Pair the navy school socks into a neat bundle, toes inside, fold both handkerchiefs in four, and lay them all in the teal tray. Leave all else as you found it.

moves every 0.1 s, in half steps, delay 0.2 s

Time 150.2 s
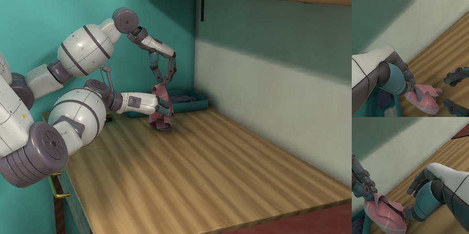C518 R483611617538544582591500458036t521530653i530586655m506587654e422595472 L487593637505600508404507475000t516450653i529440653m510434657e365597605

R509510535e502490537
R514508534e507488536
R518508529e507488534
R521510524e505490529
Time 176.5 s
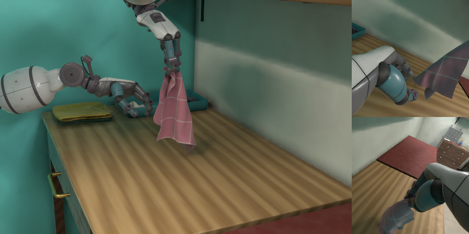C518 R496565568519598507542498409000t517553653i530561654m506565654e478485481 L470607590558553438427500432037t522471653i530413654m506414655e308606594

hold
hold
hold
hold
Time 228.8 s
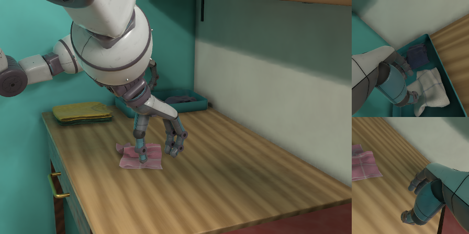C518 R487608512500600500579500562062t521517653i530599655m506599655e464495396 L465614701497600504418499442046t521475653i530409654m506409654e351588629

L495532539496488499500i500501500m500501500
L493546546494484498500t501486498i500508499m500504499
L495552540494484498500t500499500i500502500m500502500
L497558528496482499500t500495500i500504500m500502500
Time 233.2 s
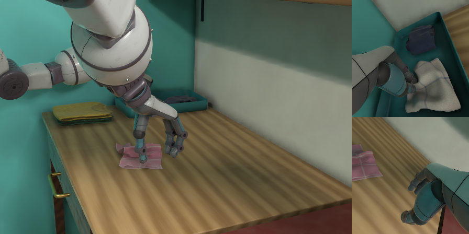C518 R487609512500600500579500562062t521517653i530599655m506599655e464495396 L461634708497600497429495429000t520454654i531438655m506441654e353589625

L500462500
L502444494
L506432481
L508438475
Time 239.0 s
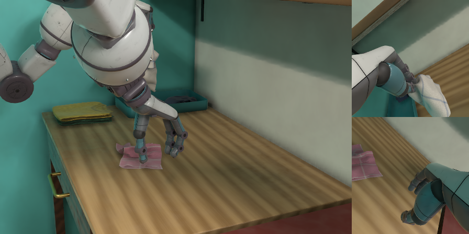C518 R487609512500600500579500562062t521517653i530599655m506599655e464495396 L471556636519598508410521462000t520454654i531438655m506441654e359591621

hold
hold
hold
hold
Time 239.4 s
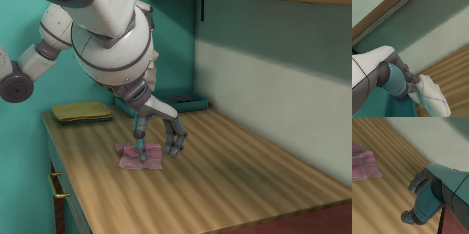C518 R487609513500600500579500562062t521517653i530599655m506599655e464495396 L471556636519598508410521462000t520454654i531438655m506441654e359591621

hold
hold
L508530496499500504500
L513562492497500509500
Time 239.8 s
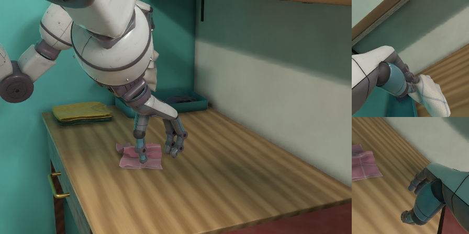C518 R487609513500600500579500562062t521517653i530599655m506599655e464495396 L471556636519598508410521462000t520454654i531438655m506441654e359591621

L517582489496500511500
L517578489494500511500
L517578489494500511500
L516574491497500509500
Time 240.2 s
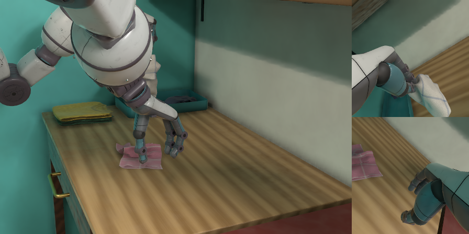C518 R487609513500600500579500562062t521517653i530599655m506599655e464495396 L473567635513599506409515461000t520454654i531438655m506441654e358593618

L511548493498500506500
hold
hold
hold
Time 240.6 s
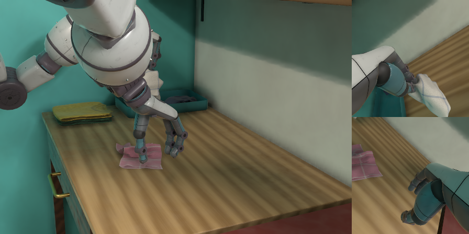C518 R487609513500600500579500562062t521517653i530599655m506599655e464495396 L475580633507600503408508461000t520454654i531438655m506441654e356595615

hold
hold
hold
hold
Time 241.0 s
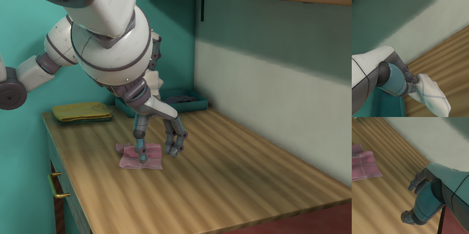C518 R487609513500600500579500562062t521517653i530599655m506599655e464495396 L475580633508600503408508461000t520454654i531438655m506441654e356595615

hold
hold
hold
L500500500500502500500
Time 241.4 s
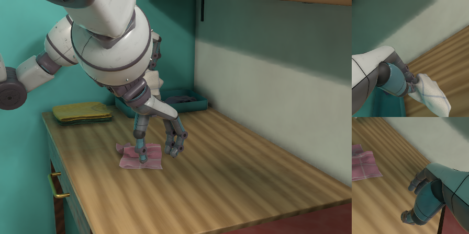C518 R487609513500600500579500562062t521517653i530599655m506599655e464495396 L475580633508600503408508461000t520454654i531438655m506441654e356595615

L501500498500514500500
L501498496500528500500
L501498496501536503500
L501498496499538502500
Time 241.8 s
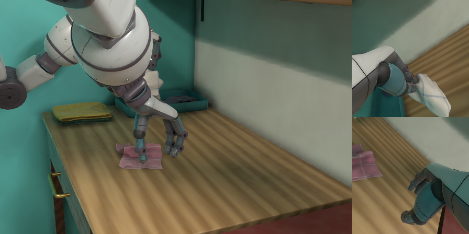C518 R487609512500600500579500562062t521517653i530599655m506599655e464495396 L475580632508600503406508466000t520454654i531438655m506441654e356595616

L504498495499540502500
L504498495500538500500
L504498495499538502500
L502498494499538502500e506484521
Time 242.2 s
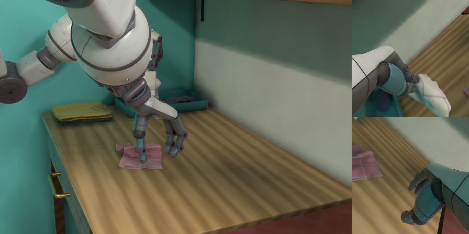C518 R487609513500600500579500562062t521517653i530599655m506599655e464495396 L476579631507600502401507492000t520454654i531438655m506441654e354592622

L504498495497538501500
L504500495497538501500
L503498497499538502500
L503496497499538502500
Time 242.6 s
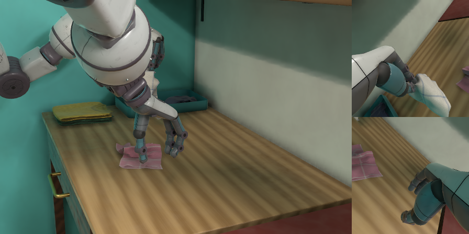C518 R487609513500600500579500562062t521517653i530599655m506599655e464495396 L476579630506600500402506518000t520454654i531438655m506441654e355588626

L502498494499538502500
L504498495499538502500
L504498495499538502500
L504500495499536502500
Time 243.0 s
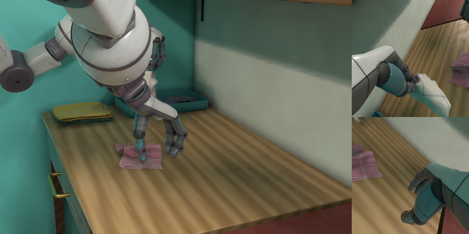C518 R487609513500600500579500562062t521517653i530599655m506599655e464495396 L477579629505600498410505543000t520454654i531438655m506441654e357584631

L501500498499522502500
hold
hold
L500498500498500499500
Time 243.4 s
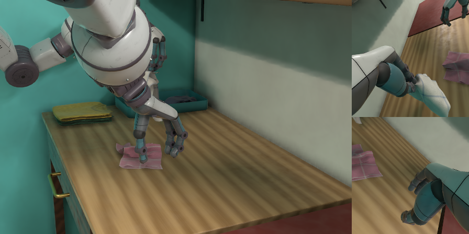C518 R487609513500600500579500562062t521517653i530599655m506599655e464495396 L477579628504600497420505560000t520454654i531438655m506441654e361580634

hold
hold
hold
hold
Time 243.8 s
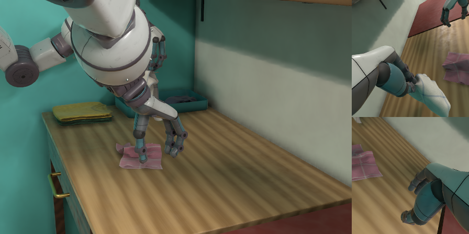C518 R487609513500600500579500562062t521517653i530599655m506599655e464495396 L477578628504600497420505560000t520454654i531438655m506441654e361580634

hold
hold
Re491522489
Re484540478
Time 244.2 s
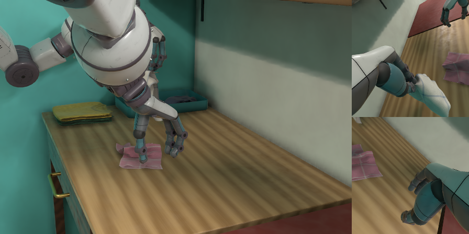C518 R487609513500600500579500562062t521517653i530599655m506599655e464495396 L477578628504600497420505560000t520454654i531438655m506441654e361580634

Re481550475
Re481550475
R500500500e479550476
Re478548478 L500500500
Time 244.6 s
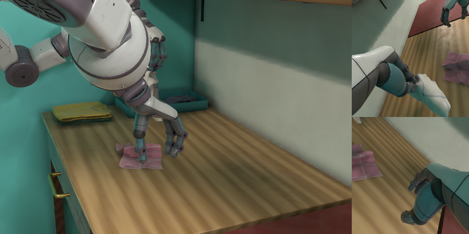C518 R487609512500600499579501562062t521517653i530599655m506599655e461501393 L477578628504600496420505560000t520454654i531438655m506441654e361580634

R499500502e479546482
Re480548485
Re478546484
Re478546484
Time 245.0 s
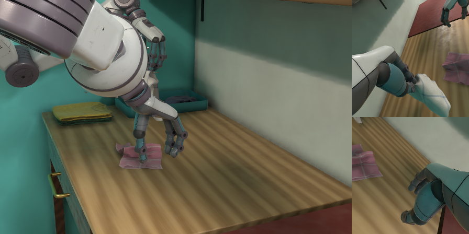C518 R487609513500600499579501562062t521517653i530599655m506599655e457511389 L477578628504600496420505560000t520454654i531438655m506441654e361580634

Re477544486
Re479546488
Re478544490
Re477544492
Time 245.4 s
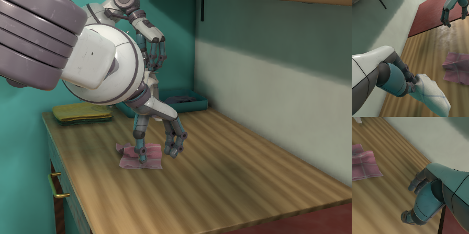C518 R487609512499600499579501562062t521517653i530599655m506599655e453520386 L477579628504600496420505560000t520454654i531438655m506441654e361580634

Re477546492
R500500500e477544494
Re476546496
Re475544498
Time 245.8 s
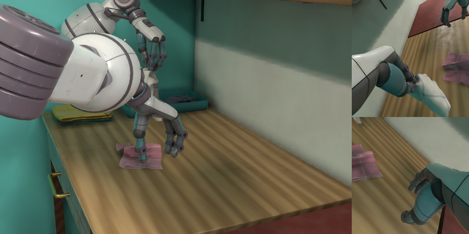C518 R487608512500600499579500562062t521517653i530599655m506599655e449528385 L477578628504600496420505560000t520454654i531438655m506441654e361580634

Re475546498
R499502502e475548500
Re474548502
Re472546503
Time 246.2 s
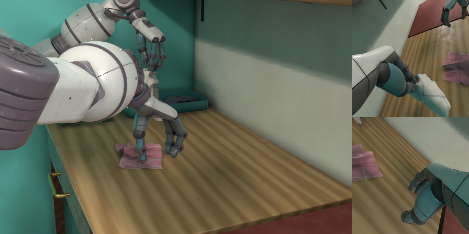C518 R487609512500600500579501562062t521517653i530599655m506599655e444537384 L477578628504600496420505560000t520454654i531438655m506441654e361580634

Re472548503
Re471548505
R497502501e470552507
Re472544507
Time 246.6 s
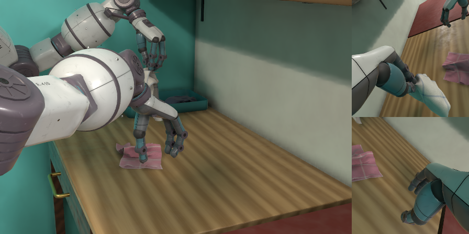C518 R487608512500600500579500562062t521517653i530599655m506599655e439546384 L477578628504600496420505560000t520454654i531438655m506441654e361580634

hold
hold
hold
hold
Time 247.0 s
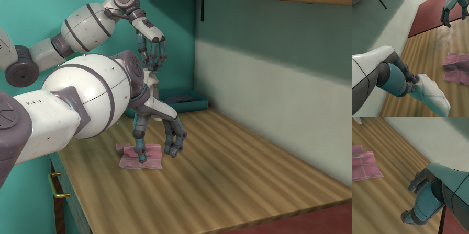C518 R487609513500600500579500562062t521517653i530599655m506599655e434555385 L477578628504600497420505560000t520454654i531438655m506441654e361580634

hold
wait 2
R529492520509494511500t500504500i500498500m500498500 L484494490503514497500
R555484542516490522500t500507500i500494500m500494500 L467488478504530495500e488502504
R565478562519486530500t500510500i500491500m500491500 L458486473504538493500
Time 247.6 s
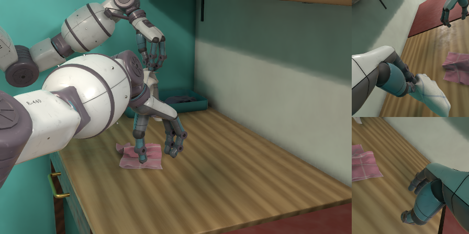C518 R487609513500600500579500562062t521517653i530599655m506599655e434554385 L477578628504600497420505560000t520454654i531438655m506441654e361580634

R550484576521486530500t500510500i500490500m500490500 L458488473503538492500
R534486586524486529500t500504500i500495500m500495500 L458486473504538493500
R520488589524486529500t500503500i500495500m500495500 L457484473504538493500
R510492590522486529500i500498500m500499500 L457484473502538494500e479484525
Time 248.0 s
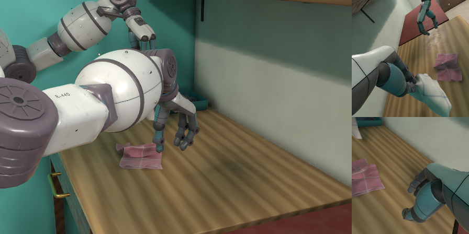C518 R496606524482598510573506569043t522527653i530590655m506590655e442554394 L470576624508600498435507576000t520454654i531438655m506441654e358580636

R505496590522488529500t501511498i500492499m500496499 L457484473502538494500e473474537
R497500590522488529500t500501500i500499500m500499500 L458484475502538494500e473472535
R491504590522486529500 L458484475502538494500e475470536
R484504590520486528500 L458484473502538494500e474466538
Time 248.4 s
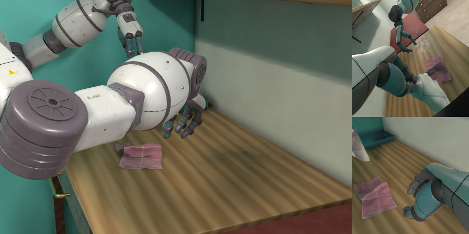C518 R498603542461590522564509576033t522532653i530584654m506586654e449559410 L462573618513599499457507590000t520454654i531438655m506441654e353577640

R480508588520486528500t500499500 L457486473504538493500e478470535
R477508587522488529500 L457486473503538492500e478468533
R473510586522488529500 L460486476502534494500e478464535
R469510585522488529500 L474490485501522496500e487470527
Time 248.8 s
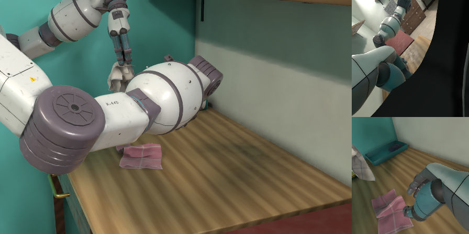C518 R495604560442576528554510584034t521531653i530585655m506586654e451565427 L454569613518598498482505598000t520454654i531438655m506441654e348571647

R465512585520486528500
R458516581520486528500 L498500499497502501500
R454514579520486528500 L502498501
R448518573520488528500
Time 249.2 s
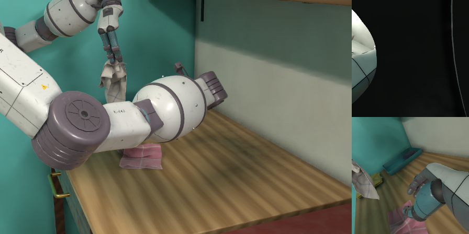C518 R488605577425558532544507590034t522531653i530585655m506586654e450573446 L448568609521598496498504600000t520454654i531438655m506441654e345566652

R445520564520488528500
R459514539513492517500
R484504516
R500498500
